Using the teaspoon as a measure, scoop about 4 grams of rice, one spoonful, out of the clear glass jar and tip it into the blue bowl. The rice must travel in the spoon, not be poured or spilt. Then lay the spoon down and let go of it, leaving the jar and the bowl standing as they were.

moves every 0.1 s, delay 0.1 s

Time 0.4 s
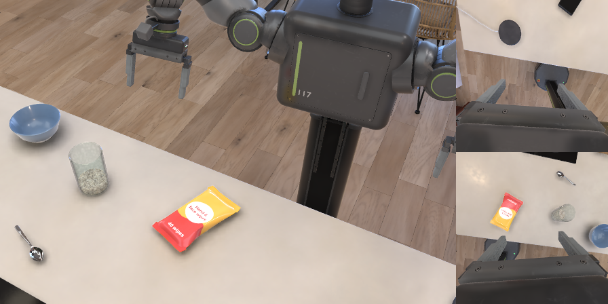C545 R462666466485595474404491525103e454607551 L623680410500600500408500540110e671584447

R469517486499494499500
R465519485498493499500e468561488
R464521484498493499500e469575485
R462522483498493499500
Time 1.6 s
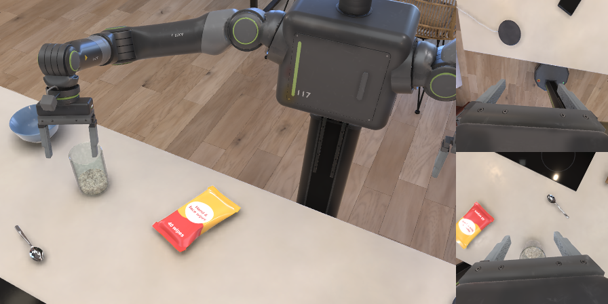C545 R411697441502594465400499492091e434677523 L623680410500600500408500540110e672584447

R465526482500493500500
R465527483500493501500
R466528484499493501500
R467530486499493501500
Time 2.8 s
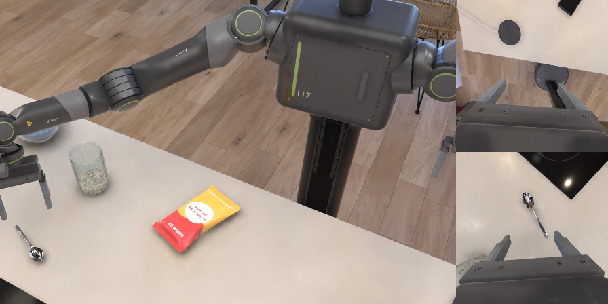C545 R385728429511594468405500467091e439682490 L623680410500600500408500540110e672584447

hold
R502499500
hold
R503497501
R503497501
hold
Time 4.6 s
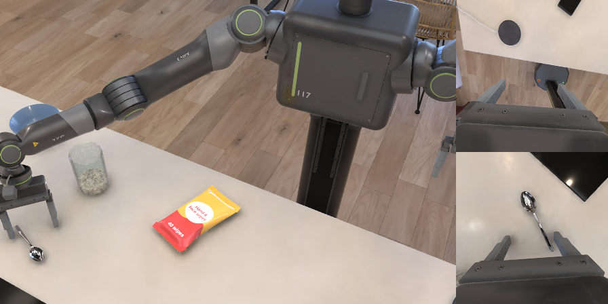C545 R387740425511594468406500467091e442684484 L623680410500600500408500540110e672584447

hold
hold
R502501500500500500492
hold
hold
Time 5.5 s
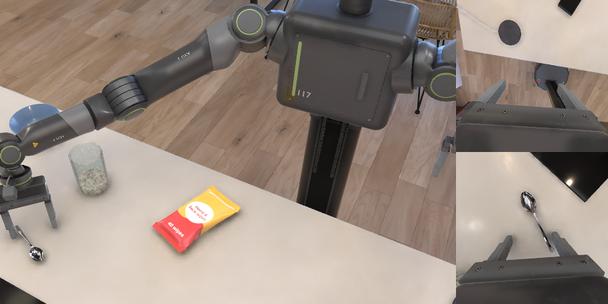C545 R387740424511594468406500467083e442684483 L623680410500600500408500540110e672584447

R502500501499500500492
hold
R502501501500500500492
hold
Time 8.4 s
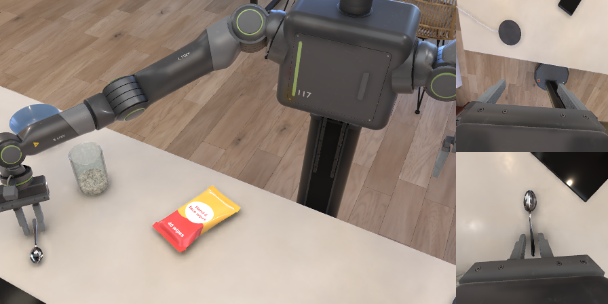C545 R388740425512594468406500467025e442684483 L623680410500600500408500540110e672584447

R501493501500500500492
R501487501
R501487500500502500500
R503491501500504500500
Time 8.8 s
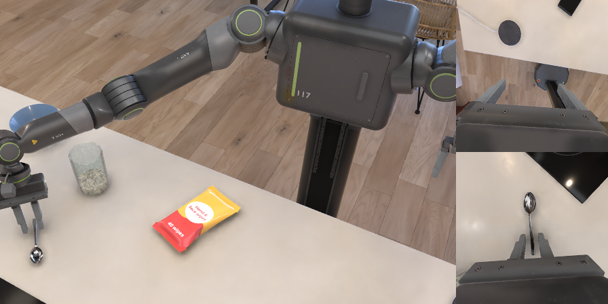C545 R387737424511594468406500467025e441684484 L623680410500600500408500540110e672584447

R503495501500503500492
hold
R502499500500500500496
hold
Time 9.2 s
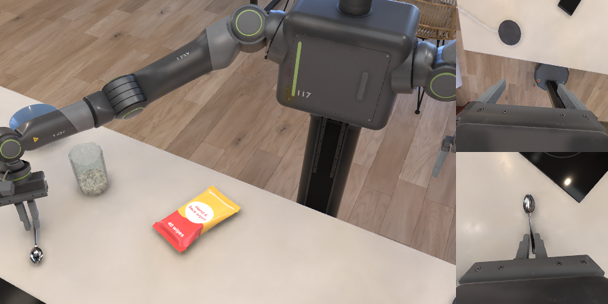C545 R388736424511594468405501470003e441685485 L623680410500600500408500540110e672584447

hold
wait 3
R501498502
hold
R501498502
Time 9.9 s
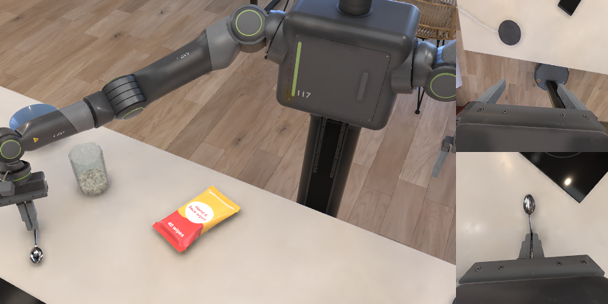C545 R387736424511594468405501470003e441684486 L623680410500600500408500540110e672584447

hold
hold
hold
R502504502
R502508503
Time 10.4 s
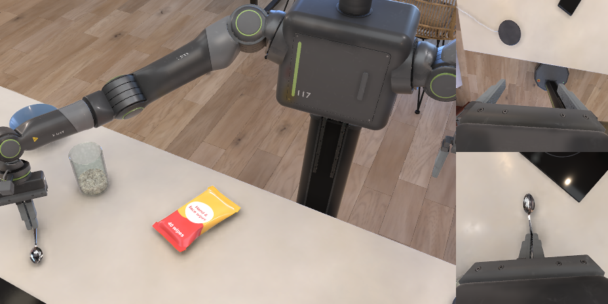C545 R387736425511594468405500470003e441685486 L623680410500600500408500540110e672584447

R502509502
R502507500
R502503499
R503503500
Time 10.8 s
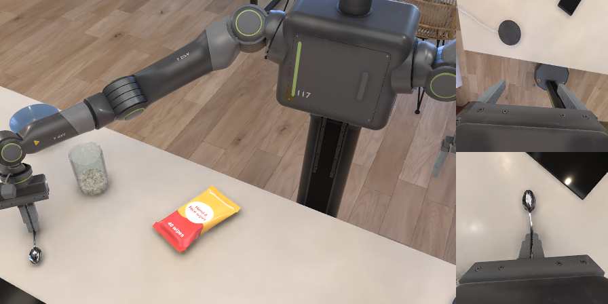C545 R387739425510594467405500470003e441685485 L623680410500600500408500540110e672584447

hold
R502503501500500500500
hold
hold
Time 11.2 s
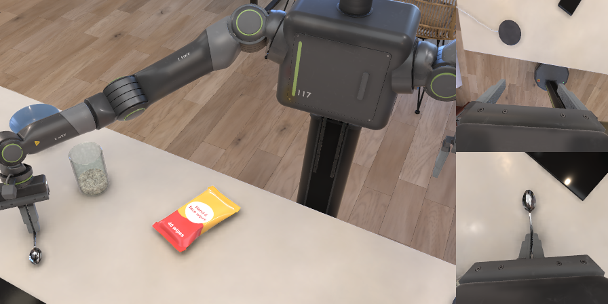C545 R387739424510594467405500470003e442685485 L623680410500600500408500540110e672584447

R502499501500500500523
R502495501
R501494501
R501495502
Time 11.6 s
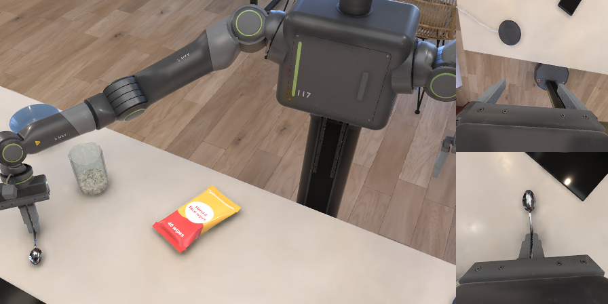C545 R388739424510594467405500470003e441686486 L623680410500600500408500540110e672584447

hold
hold
R502502501
R502505501
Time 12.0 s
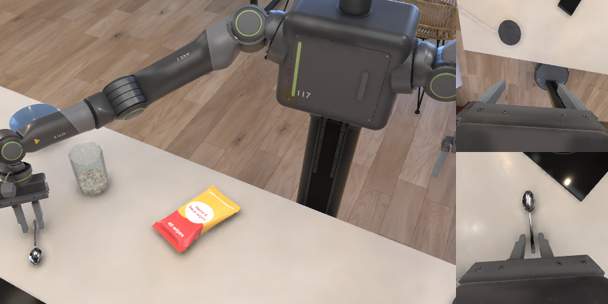C545 R387738425510594467405500470026e441685486 L623680410500600500408500540110e672584447

R502506500
R502505501
R502502501
hold
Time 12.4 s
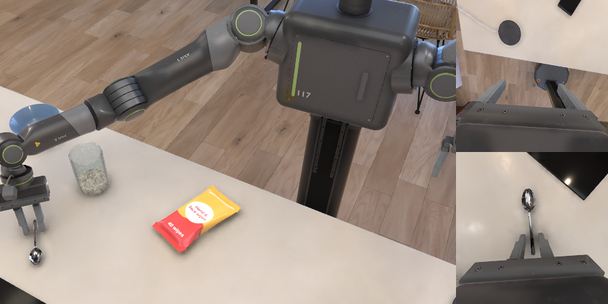C545 R387740424510594467405500470026e442686485 L623680410500600500408500540110e672584447

hold
R502501501500500500492
R502500501
hold
hold
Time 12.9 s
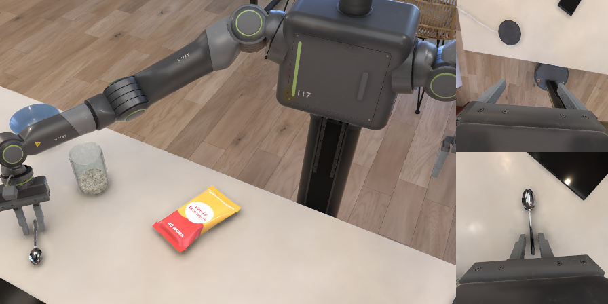C545 R387740424510594467405500470026e442686485 L623680410500600500408500540110e672584447

hold
R501500501500501500492
hold
R501500501500500500496
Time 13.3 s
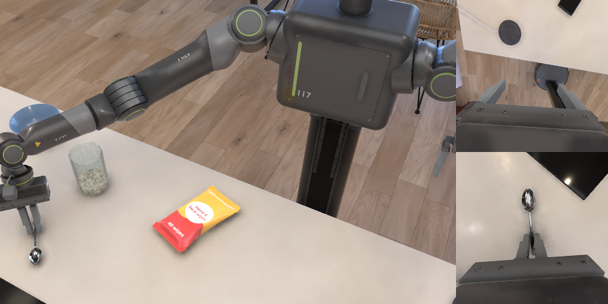C545 R388740424510594467404500471010e442686485 L623680410500600500408500540110e672584447

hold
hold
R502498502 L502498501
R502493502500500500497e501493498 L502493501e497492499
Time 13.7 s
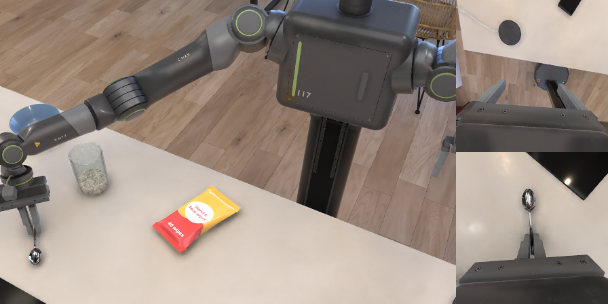C545 R387740424510594467405500470007e442685485 L623680410500600500408500540110e672584447

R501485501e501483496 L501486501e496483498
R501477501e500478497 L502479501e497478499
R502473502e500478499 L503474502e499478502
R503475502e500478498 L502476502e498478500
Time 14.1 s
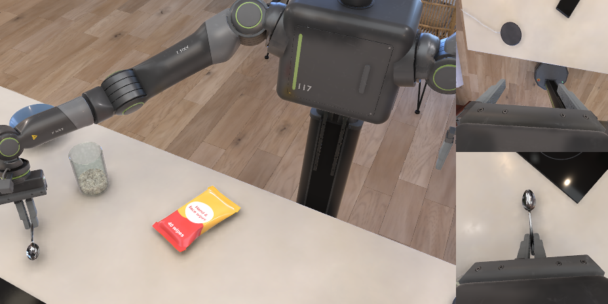C545 R387733424510594467405500470008e442680485 L623672410500600500408500540110e672579448

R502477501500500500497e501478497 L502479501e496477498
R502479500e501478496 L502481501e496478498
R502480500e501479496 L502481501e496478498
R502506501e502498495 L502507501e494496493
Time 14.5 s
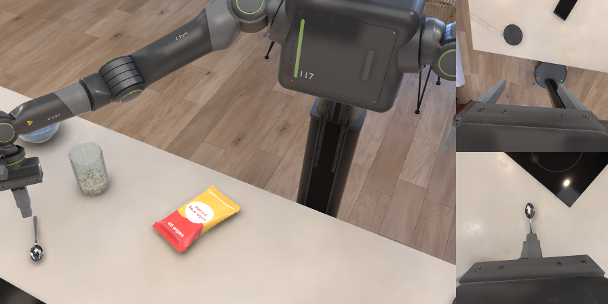C545 R387722424510594467405500470001e441669486 L623661410500600500408500540110e673568449

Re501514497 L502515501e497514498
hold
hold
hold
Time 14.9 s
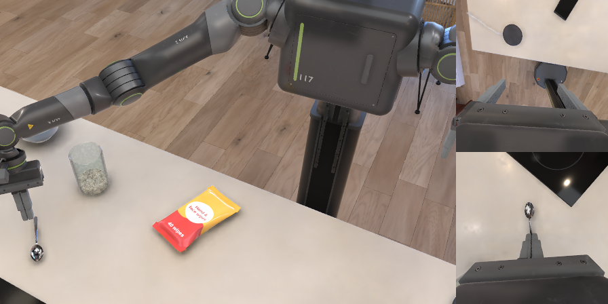C545 R387726424510594467405500470001e441673486 L623665410500600500408500540110e673572449

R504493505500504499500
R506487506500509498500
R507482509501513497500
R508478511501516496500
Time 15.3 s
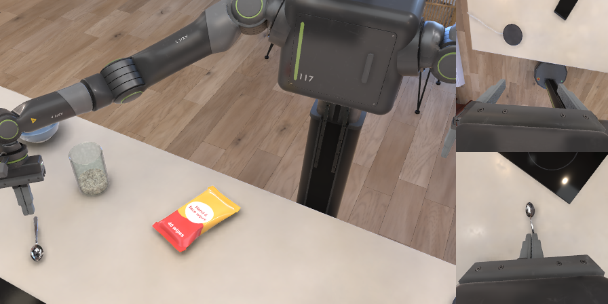C545 R389722427509594467402503482001e440676492 L623665410500600500408500540110e672572449

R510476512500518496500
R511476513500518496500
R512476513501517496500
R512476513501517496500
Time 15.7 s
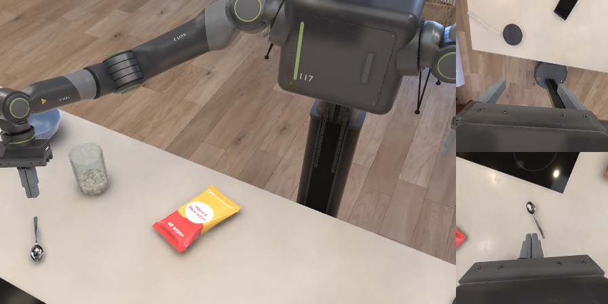C545 R393713431505594465400508506001e439677501 L623665410500600500408500540110e672572449

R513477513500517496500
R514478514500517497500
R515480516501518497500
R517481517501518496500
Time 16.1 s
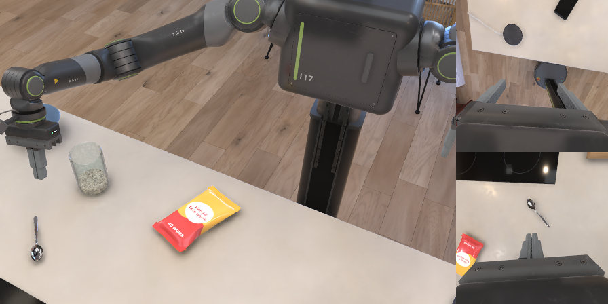C545 R399702437500594465407513535001e436674515 L623665410500600500408500540110e672572448

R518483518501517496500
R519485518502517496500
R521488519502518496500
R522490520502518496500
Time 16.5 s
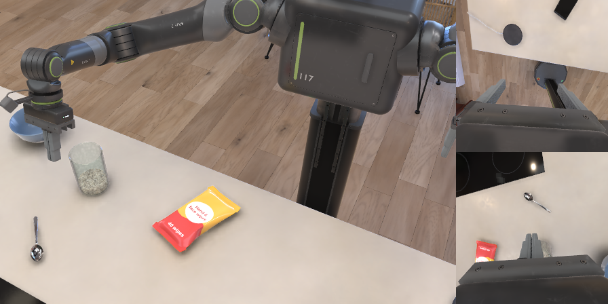C545 R407696445496595468421517559001e435668527 L623665410500600500408500540110e672572448

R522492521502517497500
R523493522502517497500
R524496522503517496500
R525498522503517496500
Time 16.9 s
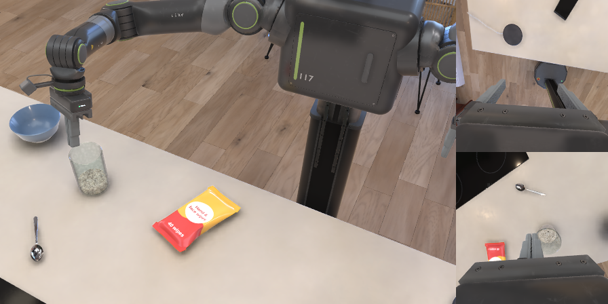C545 R416694453493596472437518576001e435661536 L623665410500600500408500540110e672572448

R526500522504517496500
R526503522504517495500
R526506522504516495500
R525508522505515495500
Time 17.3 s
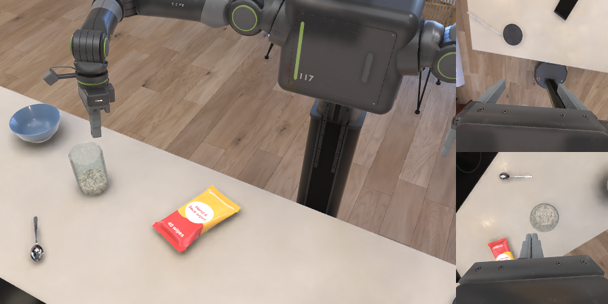C545 R427695462493598479460516590001e436649545 L623665410500600500408500540110e672572448

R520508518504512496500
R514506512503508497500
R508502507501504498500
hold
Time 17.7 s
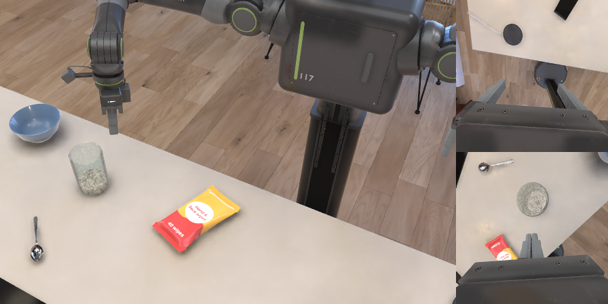C545 R435698468496599485476514596001e437641549 L623665410500600500408500540110e672572448

hold
hold
R496498498500496501534
R490496494499492502500
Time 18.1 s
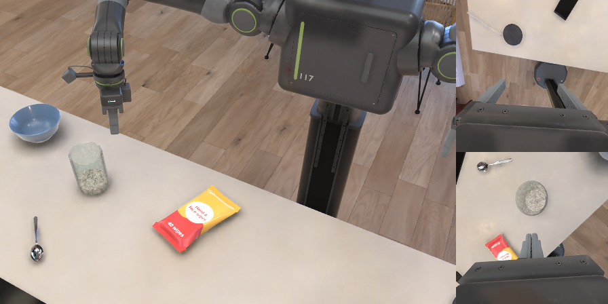C545 R435698468496599485475514596001e437638549 L623665410500600500408500540110e672572448

R483495490498488502500
R478494487497485503500
R477495485497484504500
R477496485497483505500
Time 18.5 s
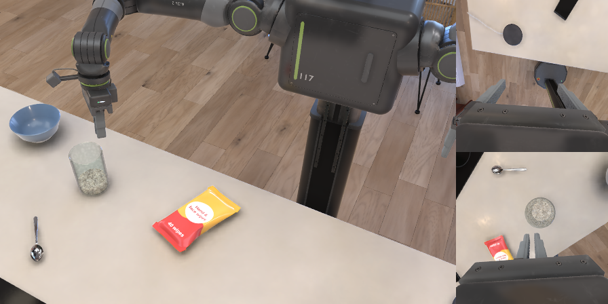C545 R426696463496598481457515589017e436647546 L623665410500600500408500540110e672572448

R477497484497483504500
R478498484497484504500
R478500484497483504500
R478503484497483504500
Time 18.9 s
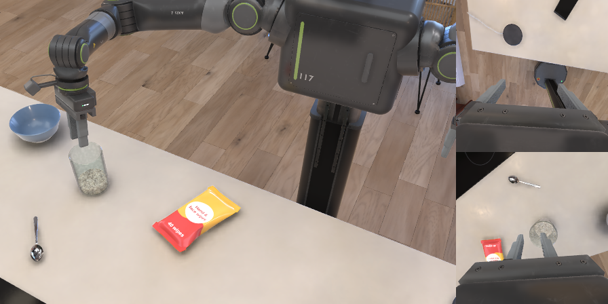C545 R414696455496597475432515572035e435661537 L623665410500600500408500540110e672572448

R480506484497483504500
R481508485498483504500
R482511485498483504500
R483514485498483504500
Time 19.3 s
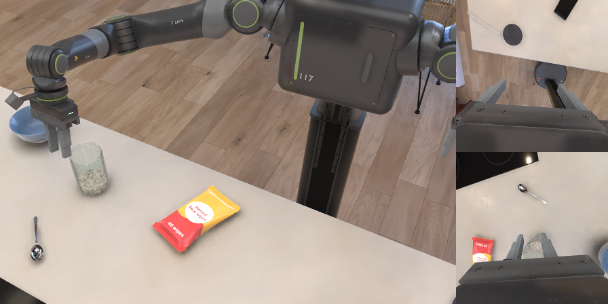C545 R404700448498596471415514551035e435670527 L623665410500600500408500540110e672572448

R484516485498483504500
R485518485498483503500
R485520486498483503500
R486521486498483504500
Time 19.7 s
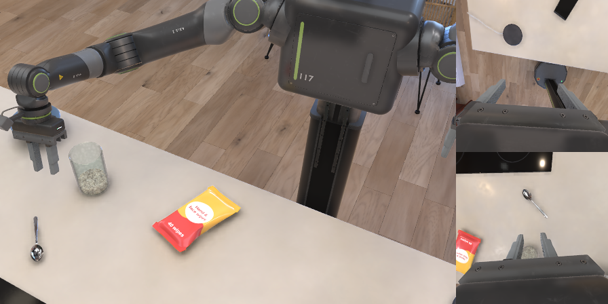C545 R397708442502595469405511530035e437675518 L623665410500600500408500540110e672572448

R486521486498483504500
R486521487498483504500
R487521488499483504500
R489521488499483504500
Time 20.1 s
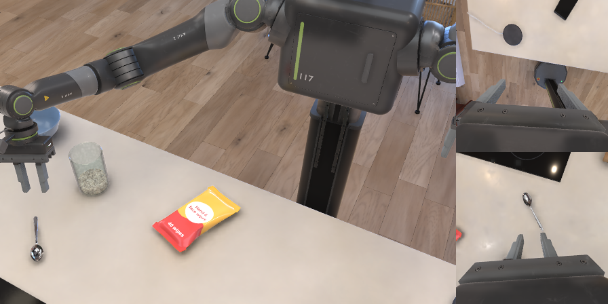C545 R390718436505594467400507504035e438678507 L623665410500600500408500540110e672572448

R492520488498483504500
R495520490498484504500
R499517493499486503500
R501512495499490502500
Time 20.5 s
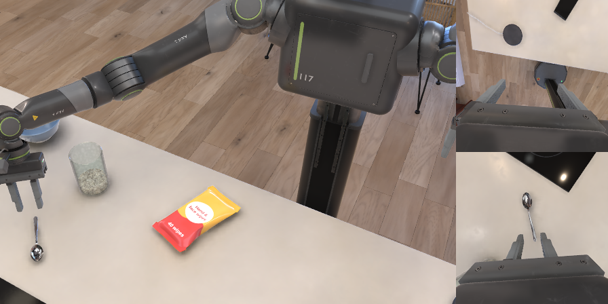C545 R387728431509594467402502479035e440677494 L623665410500600500408500540110e672572449

R502505498500495502500
R502501501500498501500
hold
hold
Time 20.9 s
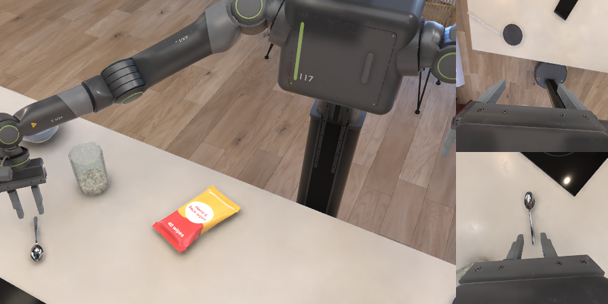C545 R387730430510594468404501471035e441676490 L623665410500600500408500540110e672572449

hold
hold
R502503498500500500492
R503508496500501501500
R504513495
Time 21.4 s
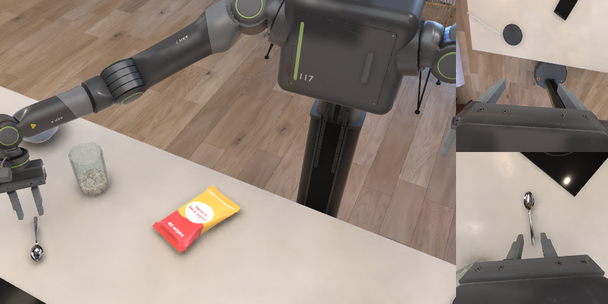C545 R387732429510594468404501472035e441675489 L623665410500600500408500540110e672572449

R504516495
R503513495
R503509497499500500492
R503506498
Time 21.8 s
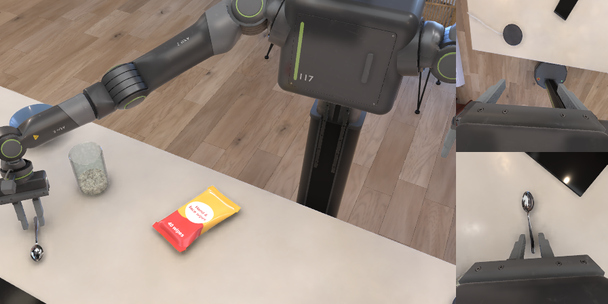C545 R387738426509594467404500472020e443675485 L623665410500600500408500540110e672572449

R503505499500500501492
hold
R502499502500500500496
hold
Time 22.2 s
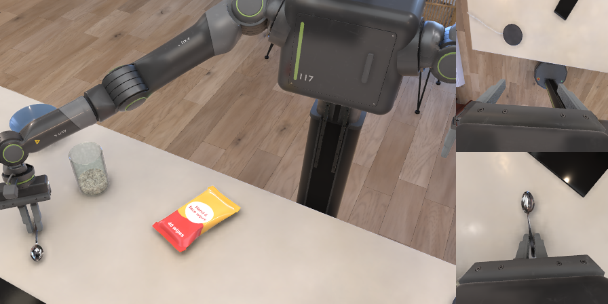C545 R388740425509594467404500472008e444675483 L623665410500600500408500540110e672572449

R502498501500500500497
hold
hold
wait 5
R503494502500500500519
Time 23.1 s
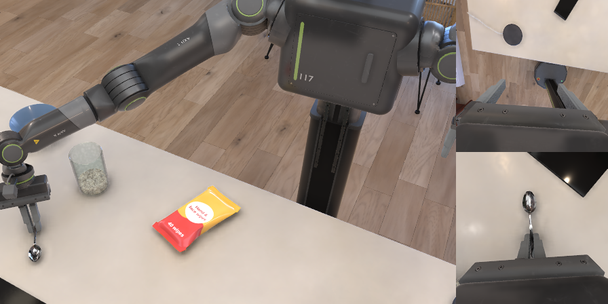C545 R387740425509594467404500472007e443674482 L623665410500600500408500540110e672572449

R503490502
R502492501
R502495500
R503498499
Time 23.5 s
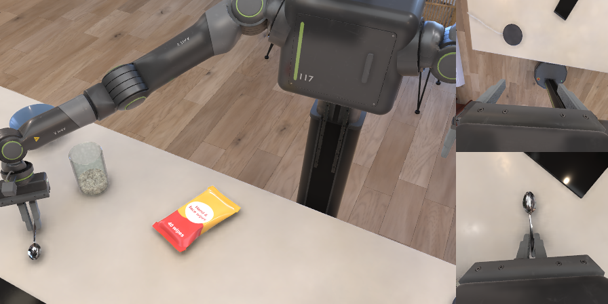C545 R388738426509594467404500472017e443675484 L623665410500600500408500540110e672572449

hold
R503502500
R502504501
R502505501
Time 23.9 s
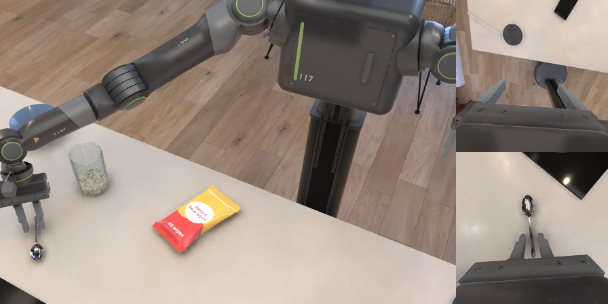C545 R388738425510594467404500472026e443675483 L623665410500600500408500540110e672572449

R502505501
hold
hold
hold
